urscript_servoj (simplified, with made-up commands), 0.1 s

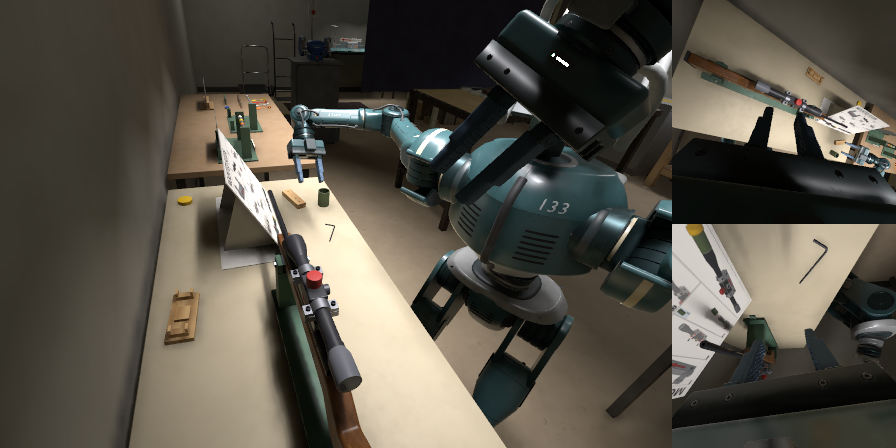R joints 86 129 -89 87 -44 101 65, 138 -563 183, 30 65 -70, -95 29 -13, 57. L joints 128 23 -76 75 -65 93 55, 454 32 509, 31 -41 -86, -22 -91 35, 30. Torso joints 332. Base. Camera 727 153 629, -59 -59 -55, -74 67 7
right: servoj([1.5082, 2.2587, -1.5609, 1.5183, -0.7625, 1.7673, 1.1325])
right: rq_move(123)
left: servoj([2.2426, 0.4087, -1.3344, 1.3174, -1.1304, 1.6265, 0.9554])
left: rq_move(185)
set_torso([0.332])
set_base([0.000, 0.000, 0.0000])

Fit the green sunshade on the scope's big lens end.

right: servoj([1.5337, 2.3184, -1.6296, 1.4392, -0.8134, 1.7498, 1.1430])
left: servoj([2.2332, 0.4190, -1.3372, 1.3432, -1.1345, 1.6141, 0.9644])
set_torso([0.338])
set_base([0.000, 0.000, 0.0005])
